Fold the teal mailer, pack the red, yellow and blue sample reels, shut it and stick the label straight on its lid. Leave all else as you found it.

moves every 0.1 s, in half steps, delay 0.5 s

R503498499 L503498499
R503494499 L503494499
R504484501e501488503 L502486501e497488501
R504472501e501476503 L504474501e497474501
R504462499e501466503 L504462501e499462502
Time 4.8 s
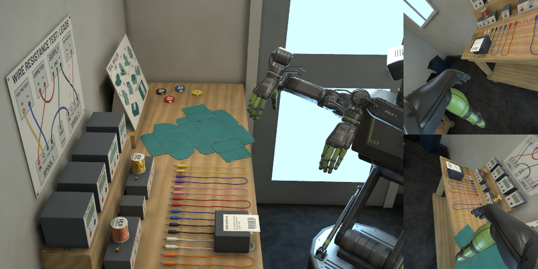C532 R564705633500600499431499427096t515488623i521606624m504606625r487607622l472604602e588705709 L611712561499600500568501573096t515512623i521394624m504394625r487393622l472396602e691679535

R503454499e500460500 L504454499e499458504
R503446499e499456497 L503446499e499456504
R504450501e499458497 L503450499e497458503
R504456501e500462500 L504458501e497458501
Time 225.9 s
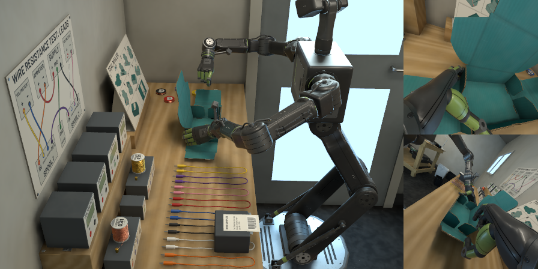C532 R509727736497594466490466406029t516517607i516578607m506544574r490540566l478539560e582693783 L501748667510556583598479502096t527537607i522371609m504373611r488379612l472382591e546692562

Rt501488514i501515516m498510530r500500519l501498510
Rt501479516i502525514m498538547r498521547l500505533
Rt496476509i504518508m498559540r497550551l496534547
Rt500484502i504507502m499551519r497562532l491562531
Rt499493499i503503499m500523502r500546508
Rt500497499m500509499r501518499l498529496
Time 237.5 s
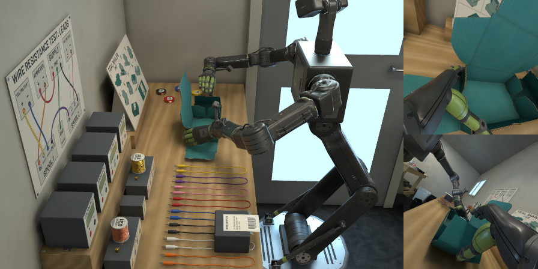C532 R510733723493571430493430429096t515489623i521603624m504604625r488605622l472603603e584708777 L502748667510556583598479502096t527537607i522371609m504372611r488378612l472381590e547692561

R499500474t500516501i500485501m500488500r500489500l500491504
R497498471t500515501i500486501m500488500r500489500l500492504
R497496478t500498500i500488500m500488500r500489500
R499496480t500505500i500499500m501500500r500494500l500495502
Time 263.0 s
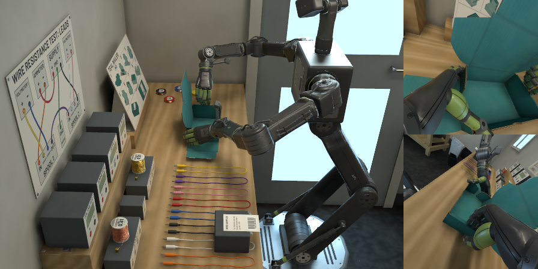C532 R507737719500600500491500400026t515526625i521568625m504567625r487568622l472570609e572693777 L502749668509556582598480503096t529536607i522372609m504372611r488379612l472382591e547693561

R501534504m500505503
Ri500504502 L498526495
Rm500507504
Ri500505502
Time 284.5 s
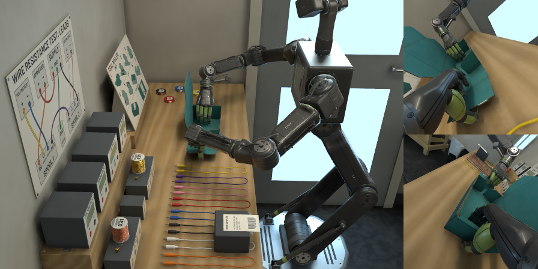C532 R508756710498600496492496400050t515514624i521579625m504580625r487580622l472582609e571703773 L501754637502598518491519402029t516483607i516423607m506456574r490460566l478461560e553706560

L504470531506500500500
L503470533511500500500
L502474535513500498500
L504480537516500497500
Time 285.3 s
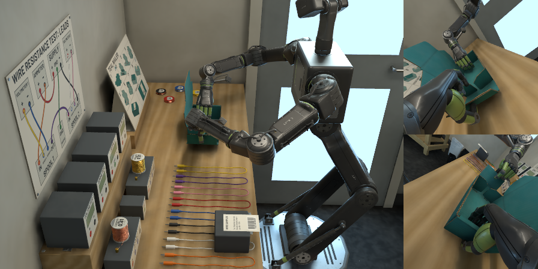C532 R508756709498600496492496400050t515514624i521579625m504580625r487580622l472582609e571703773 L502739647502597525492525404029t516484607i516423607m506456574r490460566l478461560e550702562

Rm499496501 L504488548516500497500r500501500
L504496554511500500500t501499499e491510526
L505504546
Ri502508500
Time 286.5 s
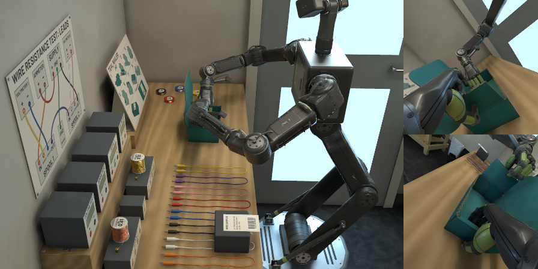C532 R508756709498600496492496400051t515514624i521580625m504579625r487580622l472582609e571703773 L503730667504587549492549413030t516485607i516423607m506456574r490459566l478461560e548707570

L494486445491500501500
Ri501504500 L493490430485500501500r500500499
Rt500500499m500495500 L492494421481500500500t499501500r499499499
Ri500503500 L492498421481500500500e512468462
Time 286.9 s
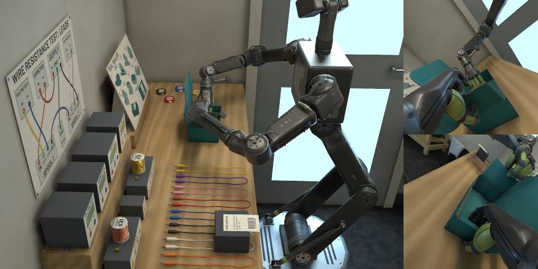C532 R508756709498600496492496400051t515514625i522581625m504580625r487580622l472582609e571703773 L503729666504587549492549413029t516484607i516423607m506456574r490460566l478461560e548707569

L494500440487500502500e508474471
L497500473t500501500r500499500
hold
Ri500503500 L499500502498500499500
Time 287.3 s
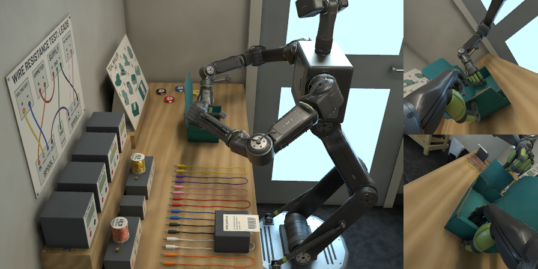C532 R508756710499600496492496400051t515515625i522581626m504580625r487580622l472582609e571703773 L502727654504590543492543410027t517482606i516423607m506456574r491461567l479461560e550704563

Lt500501500
Ri500502501m500496501
Lt500501501i500499502m500500501
Rt501501501i499502501 Lt501505508i500493510m499499511r500500503l500500501
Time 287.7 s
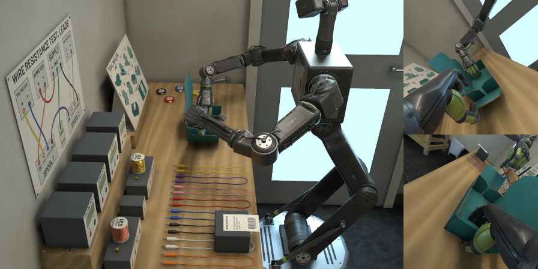C532 R508756709499600496492496400051t515514624i522580625m504579625r487580622l472582609e571703773 L501727641503594535492535407028t516483606i516423607m506456574r490460566l479461560e552699557

Lt503513515i501482516m498490532r499499524l501503513
Lt498522515i503476513m498461546r497474550l499491537
Ri499501500 Lt499522508i504484507m498441537r497447550l494458546
Li504494502m500449517r498437528l492438528
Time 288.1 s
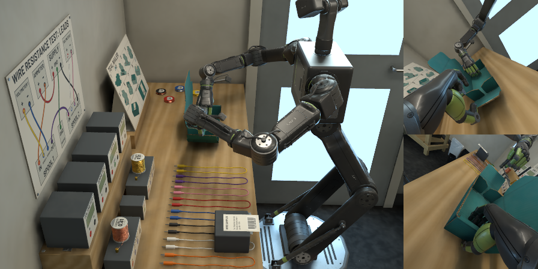C532 R508756709499600496492496400051t515514624i522580625m504579625r487580622l472582609e571703773 L501727641503594534492534406029t516483607i516423607m506456574r490460566l479461560e552699557

Lt500506499i503497499m500475502r500465507l495450505
Lt499503499i501498499m500491499r501484498l499475494
Lr500492498l500491496
Ri499500501m501497501 Li500499500
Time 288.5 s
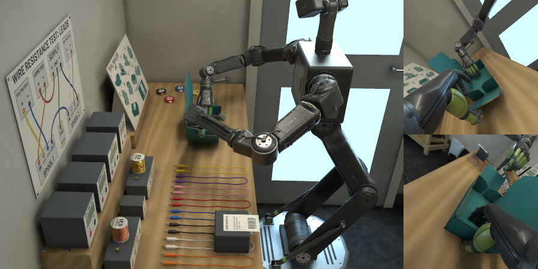C532 R508756709499600496492496400051t515514625i521580625m504579625r487580622l472582609e571703773 L501727641503594534492534406070t516502623i518399624m504434618r488449607l479460588e552699557

Rt500502499 Ll500498499
hold
hold
Ll500499500
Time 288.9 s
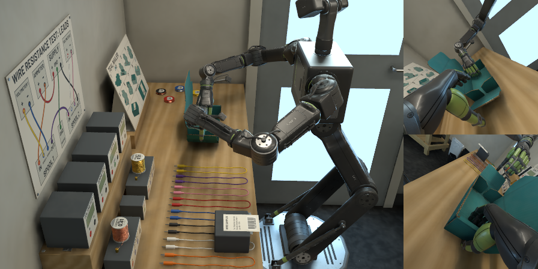C532 R508756709499600496492496400051t515514625i521580625m504579625r487580622l472582609e571703773 L501727641503594534492534406096t515511623i521395624m504395625r488398622l472400604e552699557

L501500496503500499500t500486502i500507501m500508500r500509500l500504502
L502508482511500500500t500482502i500512501m500512500r500513500l500507504
Ri499499500 L501518475518500498500t500484501i500514501m500512500r500513500
Rm501497501 L501534485518498498500t500489500i500512500m500512500r500513500l500506503
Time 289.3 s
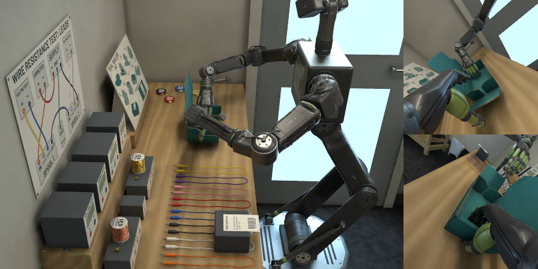C532 R508756709499600496492496400050t515514624i521580626m504579625r487580622l472582609e571703773 L501727641503594534492534406096t515512623i521394624m504394625r487393621l472397603e552699557

Ri498499500 L501542504515500499500t500488500i500512500m500512500r500513500l501509503
Rt500502500m501498501 L501536522515500499500t500494500i500511500m500512500r500512500l501511502
L502520530518500498500t500495500i500504500m500510500r500505500l500512501
Rt500502501i498499500 L503506533513500498500t500497500i500505500m500505500r500505500l500505500
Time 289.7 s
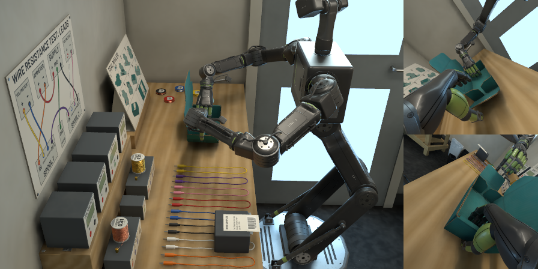C532 R508756709499600496492496400050t515514624i521580626m504579625r487580622l472582609e571703773 L501728639503592539492539408080t515498625i521404625m504403625r487404621l472402606e554700556

L503494533509500499500m500503500r500503500l500504500
L503488529i500502500
Rm501498501 L501486526t500501500i500501500
Ri499498500 L501482526t500495499i500504499m500502499
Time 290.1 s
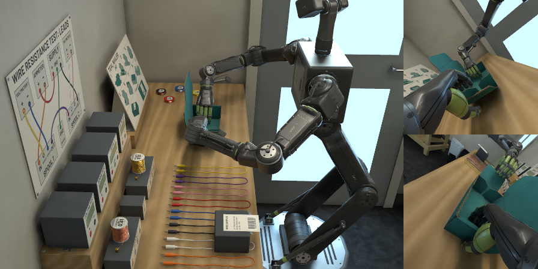C532 R508756709499600496492496400050t515514624i521580625m504579625r487580622l472582609e571703773 L502736641505586550493551414054t515487625i521419626m504418625r487419621l473414609e557708557

Rm501499501 L503480529t500499500i500501500m500501500e490490505
L504478536e487488508
Rt500502499 L502476541
L503482539
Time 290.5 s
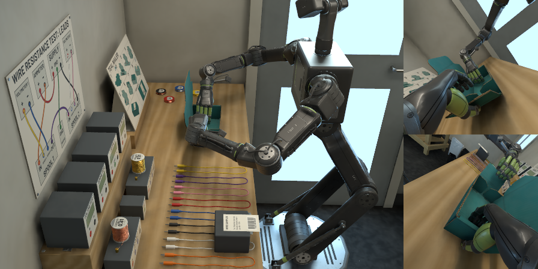C532 R508756709498600497492496400050t515514625i520580625m504579625r487580622l472582609e571703773 L502734647505583555493556417048t515484625i521422626m504422625r487422621l473420609e557711560

Ri500497501 L502488537
L504492536
L505496540
L503498550
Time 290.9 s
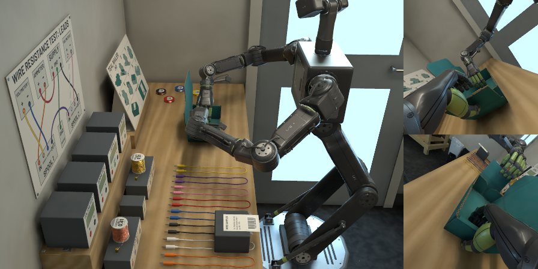C532 R508756709498600497491497400050t515514625i520580625m504579625r487580622l472582609e571703773 L503731652505583555493556417046t515484624i521423625m504423625r487422621l473420609e554709562

L504502554
Rt499502500m500499501 L504512548496500501500
L505522540491500501500t499498499e486494522
Ri500497500 L504532531487500502500
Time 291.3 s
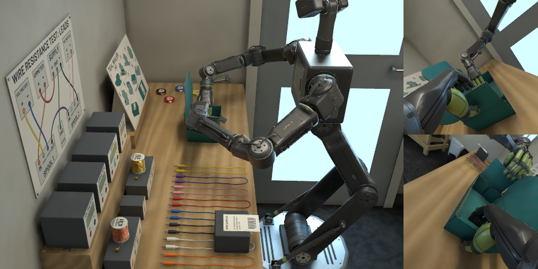C532 R508756709499600496491496400050t515514624i521580625m504579625r487580622l472582609e571703773 L503728661505583555493555417047t515484625i521423626m504423625r487422621l473420609e551709565

Ri500497500 L504540525484500503500t499495499
L501542520482500502500t500496500
Rm500500501 L502540513482500502500
Ri500496500 L501534504482500502500
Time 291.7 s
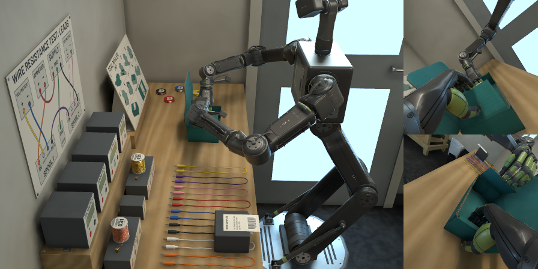C532 R508756709499600496491496400050t515514624i521580626m504579625r487580622l472582609e571703773 L504729671505585553493553416049t515487625i521423626m504423625r487422621l473420609e548710572

L500528500482500502500t500503501
L501522498485500501500t500505501
L501518498487500502500t500506501
Lt500507501
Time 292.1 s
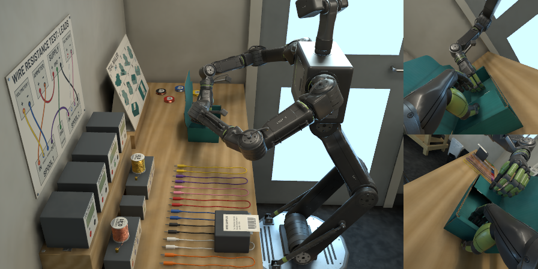C532 R508756709499600496491496400050t515514624i521580625m504579625r487580622l472582609e571703773 L505737676504591542492542410042t515480623i521423626m504423625r487422621l473420609e545707576

Ri500495501 Lt500509501
Rt500501501 Lt500509501
Rm499499502 Lt500510501
Ri501494500
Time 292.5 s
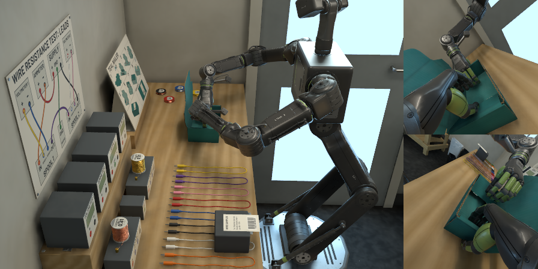C532 R508756709498600496491496400050t515515624i521580625m504580625r487580622l472582609e571703773 L505742676503595531492531405040t515478624i521423626m504423625r487422621l473420609e543705579

Lt501510500
Rm500499501
Rt500500499i501494499 L499502496t501516499i500495500m500494500r500495500l500495500
L503494503507498498500t501530498i500483500m500483500r500484500l500484498
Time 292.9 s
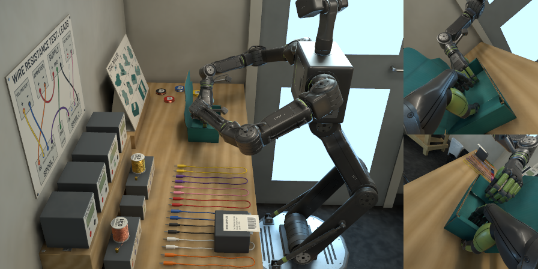C532 R508756709499600496491496400050t515515625i521580626m504580625r487580622l472582609e571703773 L505743676502596529491529405042t515480624i521423626m504423625r487422621l473420609e542704579

Rm499499501 L506482508513498498500t502540495i500475500m500475500r500477501l499478494
Ri501493500m499499501 L504466506520500497500t503537493m500480500r500480500
Rt499501500 L501450503525500496500t503530490r500488499e509508486
L498438493524500498500t502521490i500498499e507498479
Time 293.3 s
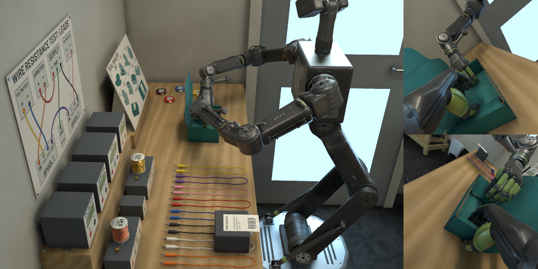C532 R508755709498600496491496400050t515515625i521580626m504579626r487580622l472582609e571703773 L505743677502596529491529405044t515482625i521423626m504423625r487422621l473420609e542704579

L497430480520498499500t501515492
L496432458518498498500t502509495
L494438445520500499500t500492505
Rt499502500m498500501 L495458432520502499500t499485508
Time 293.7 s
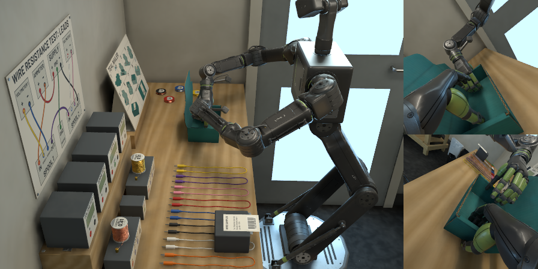C532 R508756709498600496491496400051t515514624i521580625m504579625r487580622l472582609e571703773 L506737680504592540492540409096t516511623i521398625m504398626r487398622l472398604e543706579

Rm498501501 L495480426520500499500t499485507
L495506426518500498500t497491504
L493526430516500497500e537526469
L494540440513500498500e531524479
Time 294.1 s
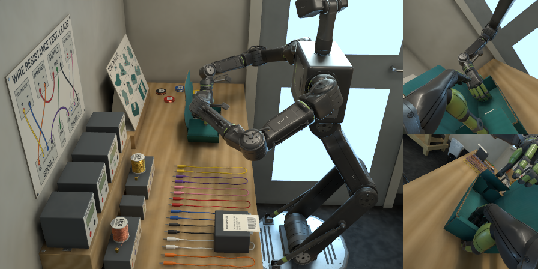C532 R508756709499600496491496400050t515513624i521579625m504579625r487580622l472582609e571703773 L505723674504585553493553416096t519528615i521400626m504396626r487395621l472397603e545706573

Rt499503500 L497542456509500499500e525524490
L499526478504500499500e512514496
Rm500502502
hold
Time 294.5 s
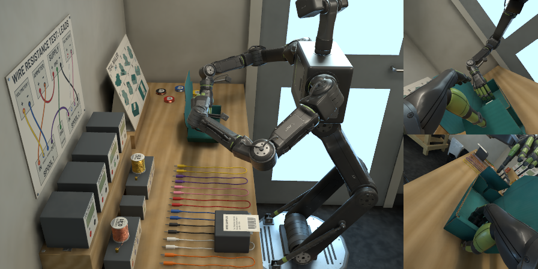C532 R508756709499600496491496400050t515514624i521579625m503578625r487580622l472582609e571703773 L504720658505576564493565424096t516511623i521400626m504396626r487395621l472397603e553710564

Ri501493500
hold
Rm500502502
Rm500503501 L502510505
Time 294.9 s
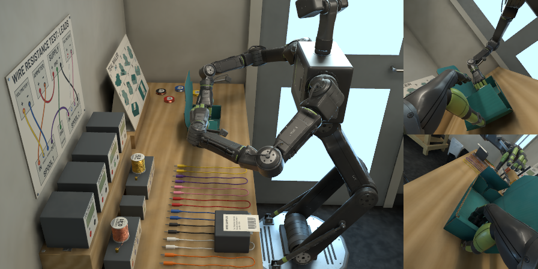C532 R508756709499600496491496400050t515514624i521579625m503578625r487580622l472582609e571703773 L503727650506572569494569428096t515511623i521400626m504396626r487395621l472397603e558715561

L505526510500502500500
L507540517503502499500
Ri500493499 L504542525
L503532522
Rm501503501 L502512511502500501500
